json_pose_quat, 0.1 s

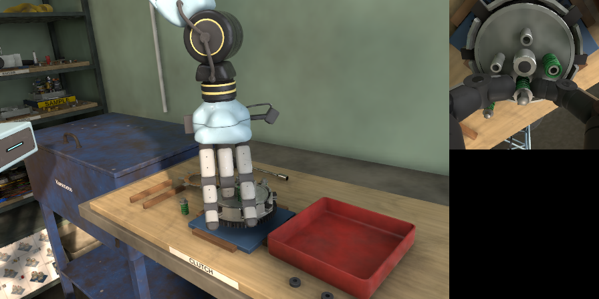R 675 -4 88, 0 0 -100, 11 -99 0, 13, tips 0 -21 158, 30 113 167, 0 15 160, -30 113 166. Camera 723 -590 371, -7 94 -32, 100 5 -7
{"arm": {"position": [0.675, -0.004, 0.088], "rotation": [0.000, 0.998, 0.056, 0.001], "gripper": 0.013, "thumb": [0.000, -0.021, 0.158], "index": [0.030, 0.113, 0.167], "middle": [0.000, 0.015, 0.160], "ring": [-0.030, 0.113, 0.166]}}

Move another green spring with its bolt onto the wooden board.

{"arm": {"position": [0.675, -0.003, 0.091], "gripper": 0.000, "thumb": [0.000, -0.019, 0.157], "index": [0.030, 0.117, 0.163], "middle": [0.000, 0.012, 0.158], "ring": [-0.030, 0.117, 0.164]}}
